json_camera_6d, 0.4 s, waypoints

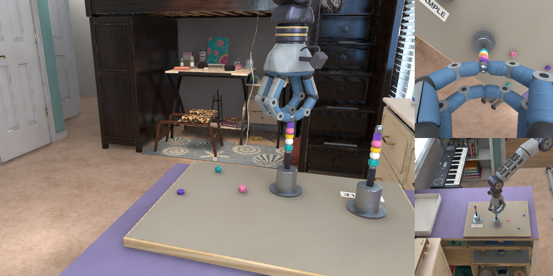R 156 -37 668, 0 95 30, -90 13 -43, 7, tips 18 -12 130, 18 12 130, -18 6 130, -18 -5 130. Base. Camera 334, 0 -95 -30
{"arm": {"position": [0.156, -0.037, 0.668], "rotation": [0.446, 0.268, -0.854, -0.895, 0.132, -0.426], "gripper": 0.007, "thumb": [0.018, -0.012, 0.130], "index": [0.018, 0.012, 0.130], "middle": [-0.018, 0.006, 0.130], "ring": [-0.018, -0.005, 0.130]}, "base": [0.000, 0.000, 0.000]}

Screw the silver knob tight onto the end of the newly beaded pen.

{"arm": {"position": [0.156, -0.037, 0.668], "rotation": [0.447, 0.268, -0.854, -0.895, 0.132, -0.427], "gripper": 0.015, "thumb": [0.018, -0.017, 0.130], "index": [0.018, 0.016, 0.131], "middle": [-0.018, 0.011, 0.130], "ring": [-0.018, -0.010, 0.131]}, "base": [0.000, 0.000, 0.000]}
